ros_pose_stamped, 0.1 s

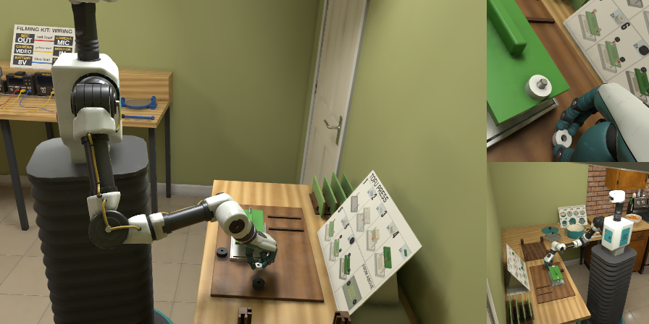R 447 -366 44, 1 0 -100, 97 24 1, 16, tips 14 30 124, 24 60 126, 7 61 125, -10 41 63, -21 39 56. Base. Camera 109 -1273 816, 26 87 -42, 96 -26 6
pose: {position: {x: 0.4468, y: -0.3657, z: 0.0439}, orientation: {x: 0.618, y: 0.786, z: 0.004, w: 0.006}}
gripper: {position: 0.0159}
thumb: {thumb_x: 0.0140, thumb_y: 0.0295, thumb_z: 0.1242}
index: {index_x: 0.0239, index_y: 0.0597, index_z: 0.1257}
middle: {middle_x: 0.0066, middle_y: 0.0611, middle_z: 0.1248}
ring: {ring_x: -0.0098, ring_y: 0.0405, ring_z: 0.0628}
little: {little_x: -0.0212, little_y: 0.0395, little_z: 0.0565}
base: {forward: 0.0000, left: 0.0000, turn_left: 0.000}

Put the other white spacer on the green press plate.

pose: {position: {x: 0.4494, y: -0.3629, z: 0.0928}, orientation: {x: 0.618, y: 0.786, z: 0.004, w: 0.005}}
gripper: {position: 0.0013}
thumb: {thumb_x: 0.0170, thumb_y: 0.0475, thumb_z: 0.1189}
index: {index_x: 0.0220, index_y: 0.0492, index_z: 0.1221}
middle: {middle_x: 0.0061, middle_y: 0.0531, middle_z: 0.1213}
ring: {ring_x: -0.0098, ring_y: 0.0406, ring_z: 0.0608}
little: {little_x: -0.0202, little_y: 0.0399, little_z: 0.0549}
base: {forward: 0.0000, left: 0.0002, turn_left: 0.000}
